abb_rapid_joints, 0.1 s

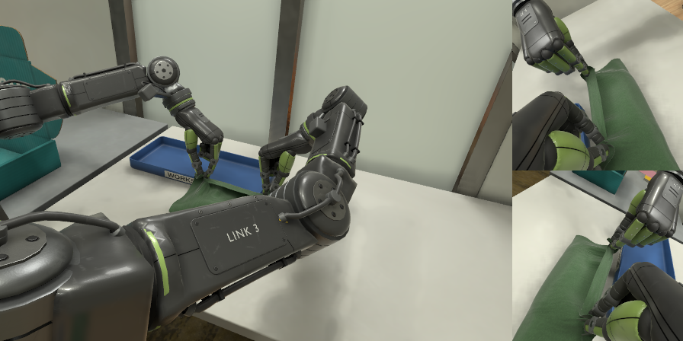R joints 73 23 -48 42 93 -103 -70, 562 -197 76, -22 0 -98, -2 100 0, 0, tips 15 42 126, 16 56 127, 7 45 62, -10 42 56, -22 42 51. L joints 73 10 -61 57 93 -78 -34, 546 -33 76, -22 -5 -98, -21 98 0, 0, tips 16 -47 123, 15 -61 125, 7 -45 63, -10 -43 56, -22 -42 51. Torso joints 339. Base. Camera -17 -419 499, 78 35 -52, 44 -89 6
T_ROB_R: MoveAbsJ [73.5,23.4,-48.0,41.8,92.9,-102.9,-69.7], vmax, fine, tool0;
T_ROB_R: g_MoveTo 0.0;
T_ROB_R: Set_thumb [14.9,41.9,125.6];
T_ROB_R: Set_index [15.8,56.3,126.7];
T_ROB_R: Set_middle [6.7,45.0,62.5];
T_ROB_R: Set_ring [-9.9,42.5,56.0];
T_ROB_R: Set_little [-22.1,42.1,50.8];
T_ROB_L: MoveAbsJ [73.4,9.6,-61.0,57.0,92.8,-78.0,-33.6], vmax, fine, tool0;
T_ROB_L: g_MoveTo 0.0;
T_ROB_L: Set_thumb [16.0,-46.7,123.1];
T_ROB_L: Set_index [15.4,-61.2,125.2];
T_ROB_L: Set_middle [6.9,-45.2,62.7];
T_ROB_L: Set_ring [-9.9,-43.4,55.7];
T_ROB_L: Set_little [-21.8,-41.8,51.0];
Set_torso [339.2];
Set_base [0.0,0.0,0.0];

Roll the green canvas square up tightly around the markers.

T_ROB_R: MoveAbsJ [73.1,22.2,-48.3,38.9,91.8,-101.7,-72.3], vmax, fine, tool0;
T_ROB_R: Set_thumb [16.0,57.7,120.3];
T_ROB_R: Set_index [18.6,38.9,121.1];
T_ROB_R: Set_middle [6.7,44.8,63.1];
T_ROB_R: Set_ring [-10.1,42.3,55.8];
T_ROB_R: Set_little [-21.6,41.9,51.2];
T_ROB_L: MoveAbsJ [72.5,8.8,-61.1,54.7,92.1,-77.1,-35.7], vmax, fine, tool0;
T_ROB_L: Set_thumb [16.4,-54.9,119.9];
T_ROB_L: Set_index [17.5,-50.1,121.7];
T_ROB_L: Set_middle [6.9,-45.3,62.8];
T_ROB_L: Set_ring [-10.1,-43.0,55.7];
T_ROB_L: Set_little [-21.2,-41.1,51.2];
Set_base [0.0,-0.1,0.0];
